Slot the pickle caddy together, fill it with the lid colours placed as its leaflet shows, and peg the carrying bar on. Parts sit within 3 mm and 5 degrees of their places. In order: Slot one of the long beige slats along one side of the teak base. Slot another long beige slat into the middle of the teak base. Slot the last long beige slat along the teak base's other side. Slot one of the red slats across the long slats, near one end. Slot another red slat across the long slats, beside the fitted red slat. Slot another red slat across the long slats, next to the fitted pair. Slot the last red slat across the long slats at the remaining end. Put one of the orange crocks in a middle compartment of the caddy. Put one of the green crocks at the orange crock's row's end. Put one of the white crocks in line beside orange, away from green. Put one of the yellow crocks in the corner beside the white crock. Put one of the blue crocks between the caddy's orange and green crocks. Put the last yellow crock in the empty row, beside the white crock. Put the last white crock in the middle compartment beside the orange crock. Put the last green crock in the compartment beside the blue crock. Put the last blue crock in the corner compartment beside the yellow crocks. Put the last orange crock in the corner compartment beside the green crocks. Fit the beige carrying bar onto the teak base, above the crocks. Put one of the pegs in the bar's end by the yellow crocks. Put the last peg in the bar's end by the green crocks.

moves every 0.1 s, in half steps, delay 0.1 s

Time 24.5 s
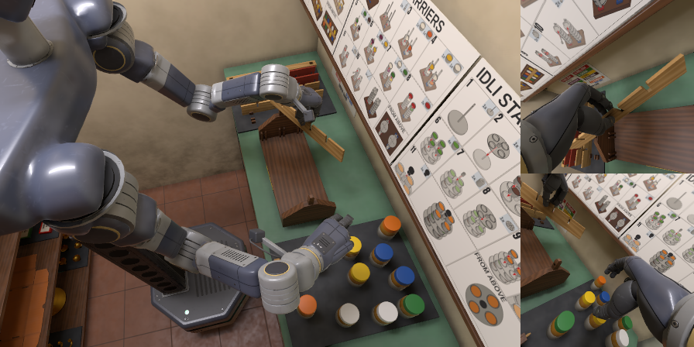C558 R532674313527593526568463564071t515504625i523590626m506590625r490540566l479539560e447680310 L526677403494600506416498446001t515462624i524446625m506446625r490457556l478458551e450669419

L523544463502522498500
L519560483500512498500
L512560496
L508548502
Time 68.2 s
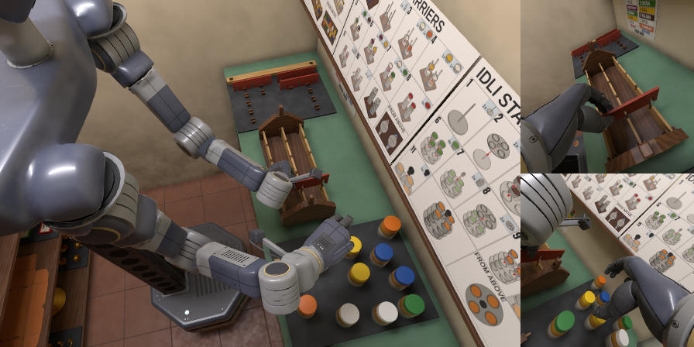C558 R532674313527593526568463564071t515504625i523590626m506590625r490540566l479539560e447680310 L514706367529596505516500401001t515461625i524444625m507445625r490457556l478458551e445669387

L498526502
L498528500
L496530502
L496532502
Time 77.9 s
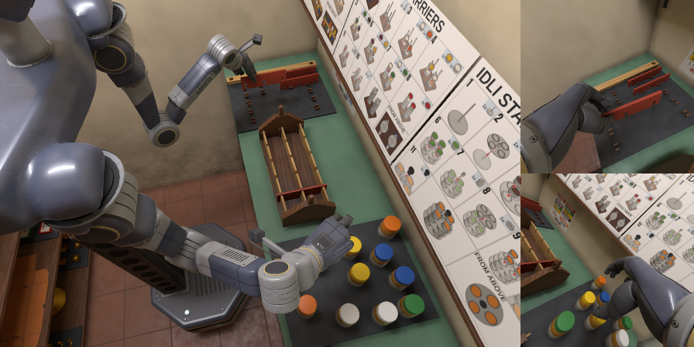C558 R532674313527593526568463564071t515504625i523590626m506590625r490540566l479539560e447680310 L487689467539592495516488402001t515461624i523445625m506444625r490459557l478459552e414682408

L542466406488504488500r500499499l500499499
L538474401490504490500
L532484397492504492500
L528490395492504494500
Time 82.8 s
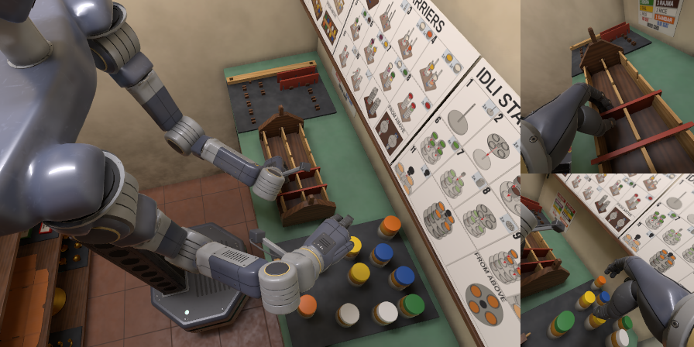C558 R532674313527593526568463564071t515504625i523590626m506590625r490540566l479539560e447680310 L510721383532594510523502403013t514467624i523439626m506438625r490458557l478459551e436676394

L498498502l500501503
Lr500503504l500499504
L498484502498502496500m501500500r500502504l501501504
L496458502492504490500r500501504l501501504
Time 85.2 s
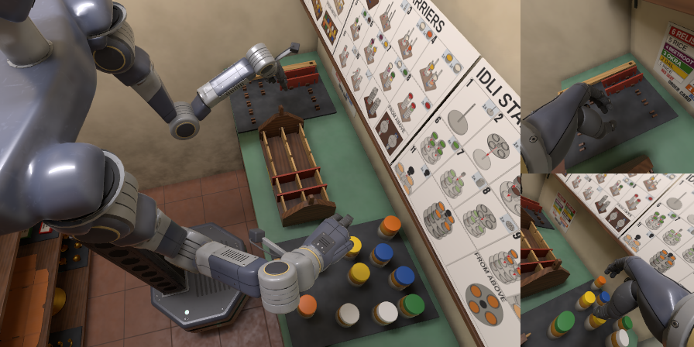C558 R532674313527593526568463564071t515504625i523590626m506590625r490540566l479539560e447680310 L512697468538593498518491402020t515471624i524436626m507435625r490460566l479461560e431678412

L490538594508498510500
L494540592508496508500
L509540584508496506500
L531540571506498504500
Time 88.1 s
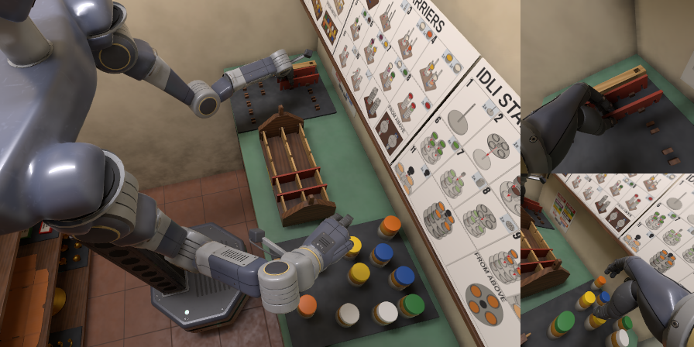C558 R532674313527593526568463564071t515504625i523590626m506590625r490540566l479539560e447680310 L521722499528596507521500402004t515465625i524446626m507446625r490460566l478461560e446670425

L498494498t501492498i499505499m499501499r500500499
L496472496t501486496i498508498m499503498r500500497l501499498
L490446492t502484495i498509498m499505497
L477436475i498509497r500500497l501499497
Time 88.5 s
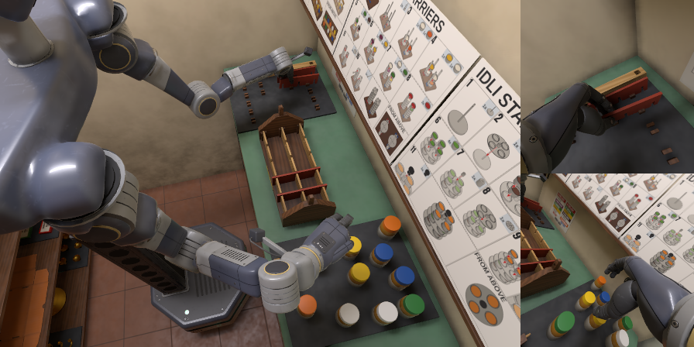C558 R532674313527593526568463564071t515504625i523590626m506590625r490540566l479539560e447680310 L521718499528596507522501402002t515463624i524447626m506446625r490460564l479461558e446670424

L462438454r500500497
L452438440498500498500r500500497l500500498
L449440430496502496500r500500497l500500498
L449442426494504494500
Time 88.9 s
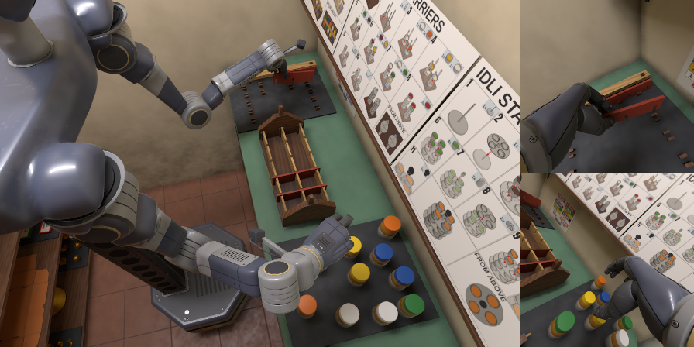C558 R532674313527593526568463564071t515504625i523590626m506590625r490540566l479539560e447680310 L513704488529595506521500402001t515463624i524448626m506446625r490460561l479460556e439675418

L453442422492504492500r500500497l500499498
L457444418488504490500
L461448414486504487500r500499498l500499498
L465452411486504487500
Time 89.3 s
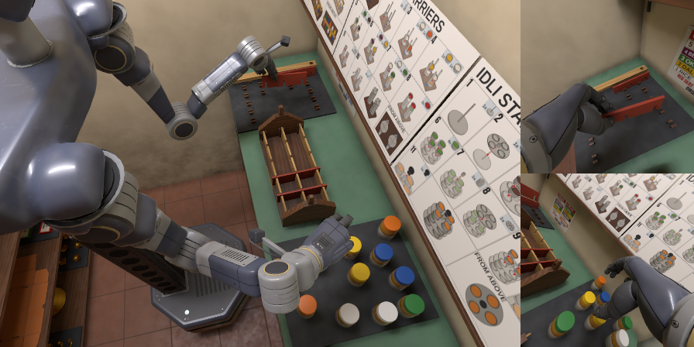C558 R532674313527593526568463564071t515504625i523590626m506590625r490540566l479539560e447680310 L503692471537593499518492402001t515463624i524448626m506446625r490460558l479459553e428679412

L470456407487506485500
L478464403486506487500r499499499l500499498
L488472399488504490500
L502482396490504492500
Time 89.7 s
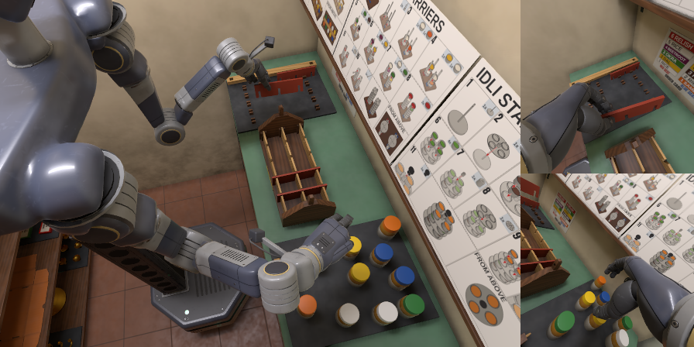C558 R532674313527593526568463564071t515504625i523590626m506590625r490540566l479539560e447680310 L498683449545588489513482403001t515463624i524448626m506446625r490458557l478458551e420681409

L512492394492504494500i498509496r500499499
L518498395494502496500
L520500393494502496500
L520506395
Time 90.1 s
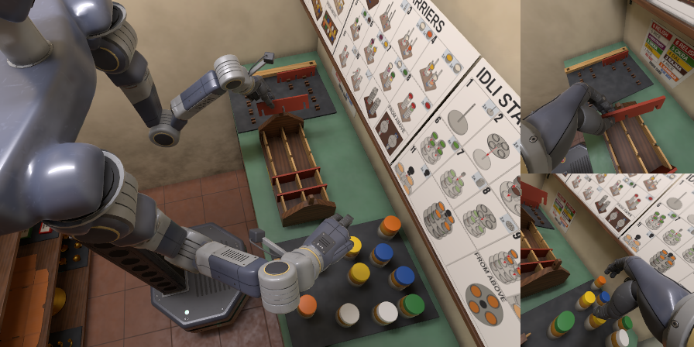C558 R532674313527593526568463564071t515504625i523590626m506590625r490540566l479539560e447680310 L501681426549586484510476403001t515463624i524448625m506446625r490457556l478458550e417681407

L518516399
L518536409504498504500
L515556425510496510500
L510564450517494519500
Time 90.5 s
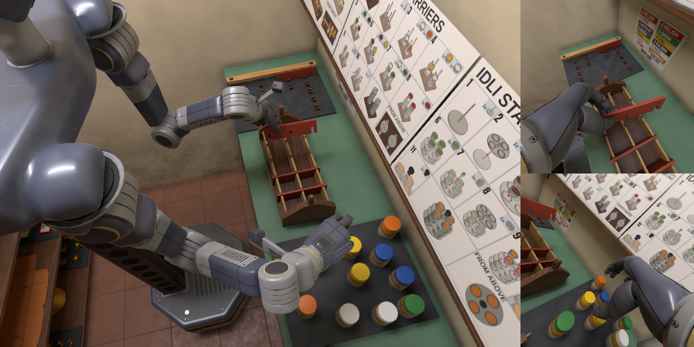C558 R532674313527593526568463564071t515504625i523590626m506590625r490540566l479539560e447680310 L505688405548587486512478403001t515463624i524448625m506446625r490457556l478458550e421681405

L507564474521492525500
L504558488521492525500
L502548494519494523500
L498526498512496512500
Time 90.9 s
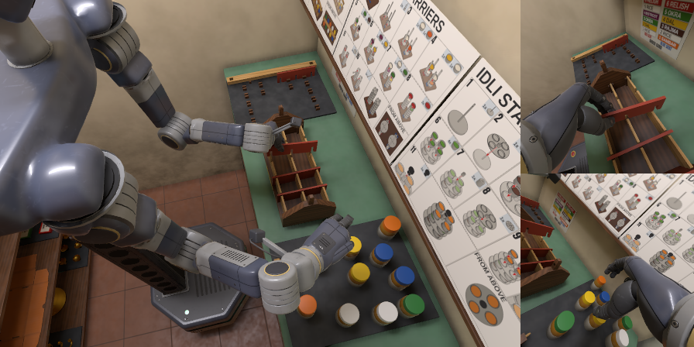C558 R532674313527593526568463564071t515504625i523590626m506590625r490540566l479539560e447680310 L507702400532595503520497402001t515463624i524448625m506446625r490457556l478458550e428679402

hold
hold
L498500502
hold
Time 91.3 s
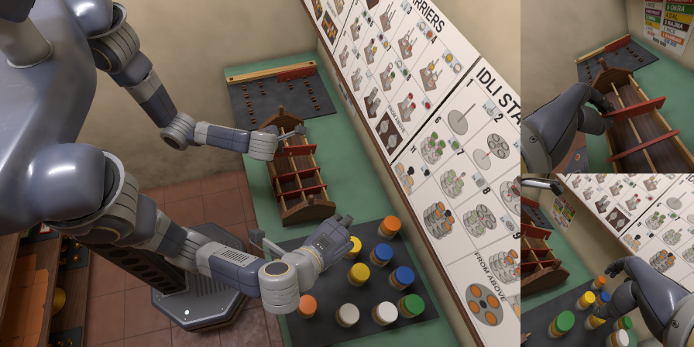C558 R532674313527593526568463564071t515504625i523590626m506590625r490540566l479539560e447680310 L506704400529595507521501402001t515463624i524448625m506446625r490457556l478458550e430678401

L498506502498494496500
L498516504498484490500
L496524504500484488500t502487496i497510496
L496524502
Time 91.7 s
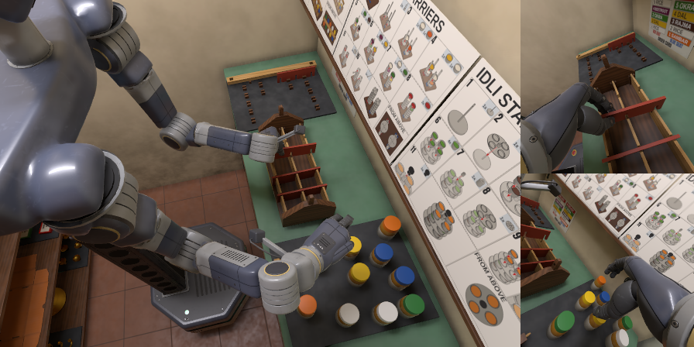C558 R532674313527593526568463564071t515504625i523590626m506590625r490540566l479539560e447680310 L507706400533594508528499404001t515463624i524448625m506446625r490457556l478458550e430679401

L498524502
L498526502
L498530502
L498532500
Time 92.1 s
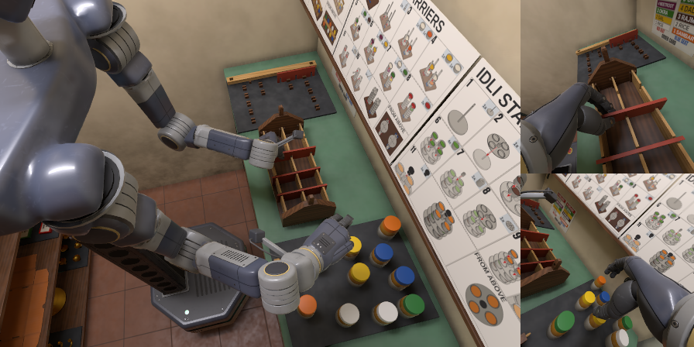C558 R532674313527593526568463564071t515504625i523590626m506590625r490540566l479539560e447680310 L507712400534594509530499405001t515464624i524449625m506446625r490457556l478458550e428679401

L496530500
L498526500
L498522502t503485495
L498514500
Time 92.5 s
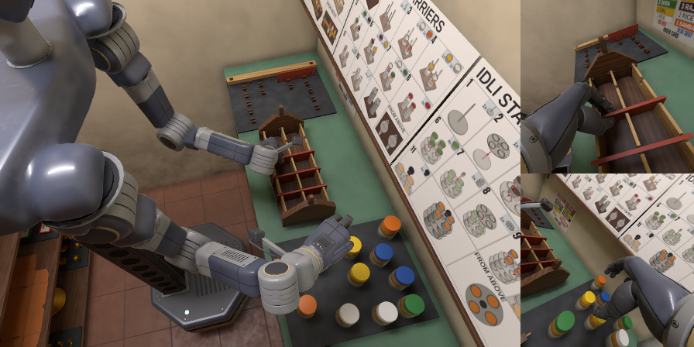C558 R532674313527593526568463564071t515504625i523590626m506590625r490540566l479539560e447680310 L507719400534593509530499405001t515464624i524449625m506446625r490457556l478458550e427679402

L498508500
hold
L498502500
hold
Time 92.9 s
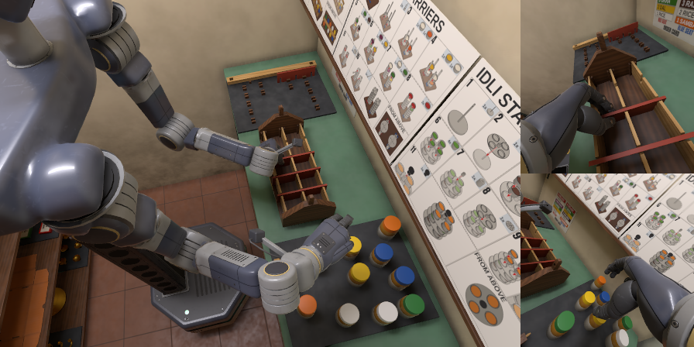C558 R532674313527593526568463564071t515504625i523590626m506590625r490540566l479539560e447680310 L507720400534593509530499405001t515464624i524449625m506446625r490457556l478458550e427679402

hold
L498500500
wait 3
Lt502491498i498506498m500503499
Lt500499500i500501500m500501500
Lt500501500i500499500m500499500
Lt500502500i500498500m500497500
Lt500503499i500495500m500496499
Lt500506500i501492500m500494500r500501501l500501501
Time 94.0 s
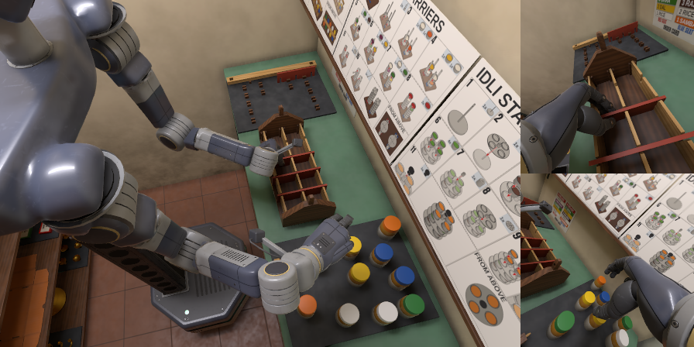C558 R532674313527593526568463564071t515504625i523590626m506590625r490540566l479539560e447680310 L507720400534594509530499404006t515466625i525446626m506444625r490457556l478458550e427679402

L498498502t500504500i500492500r500503503l501503503
Lt500501500i499495500r500502506l500501504
L498498502l501502504
Lm500499500r500500503l501501505
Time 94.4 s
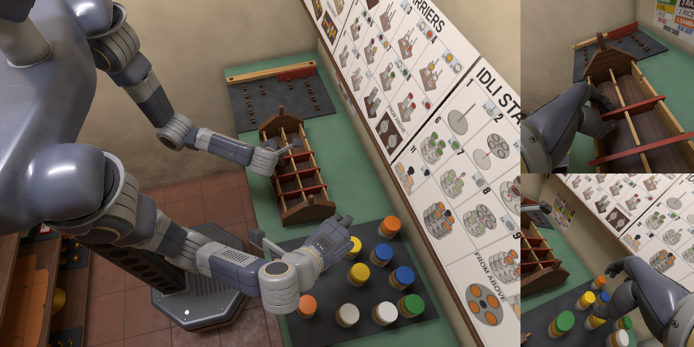C558 R532674313527593526568463564071t515504625i523590626m506590625r490540566l479539560e447680310 L507720400534594509530499404016t515469624i524438626m506438625r490460560l478460554e427679402

L498488502498500498500r500500502
L496464502492502492500r500500502l500499503
L494438504489506484500r500500502l500500502
L496414510487508479500r500500502
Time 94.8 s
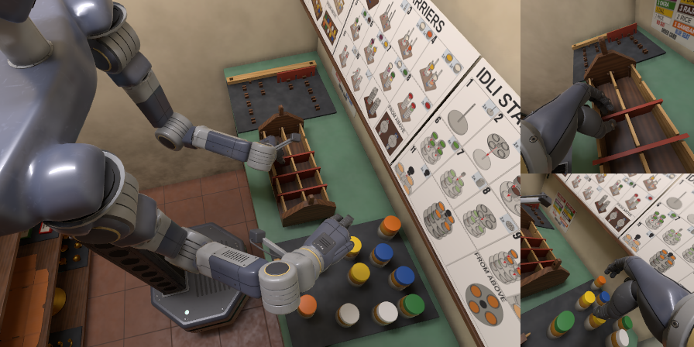C558 R532674313527593526568463564071t515504625i523590626m506590625r490540566l479539560e447680310 L507715400538592505528494404016t515469624i524438626m506438625r490460564l479461558e426680402

L497406524485508481500t500502500i500498500m500498500r500500502
L502412548487508485500
L509426572492508490500
L513444589496506496500
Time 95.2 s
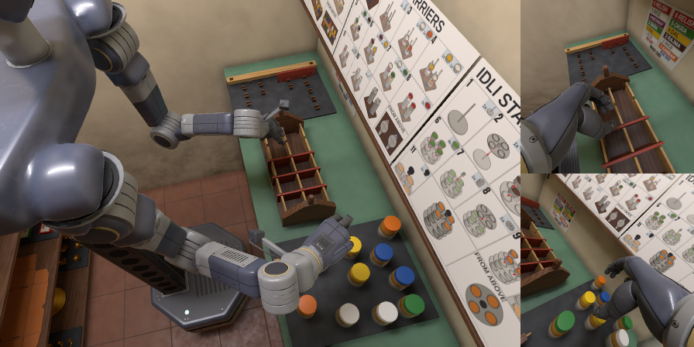C558 R532674313527593526568463564071t515504625i523590626m506590625r490540566l479539560e447680310 L507695408550587493520481404020t515471624i524436626m506436625r490460566l479461559e421681405

L512458599498506500500
L510470604500504502500
L506482606502502504500
L502496606504502504500
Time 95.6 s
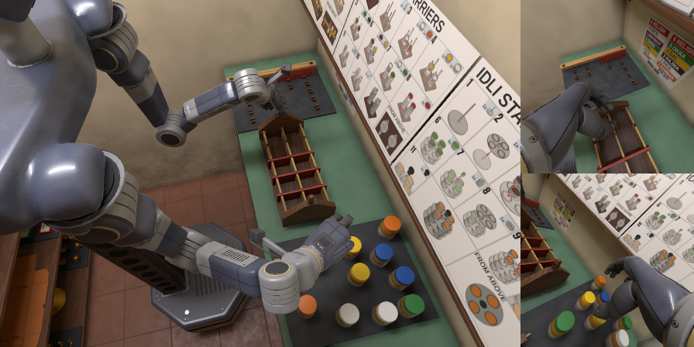C558 R532674313527593526568463564071t515504625i523590626m506590625r490540566l479539560e447680310 L510687429549587490517479404020t515471624i524436626m506436625r490460566l479461559e423680407

L498508606506502506500
L494522604506500508500
L492530602508498508500
L492532600508498508500
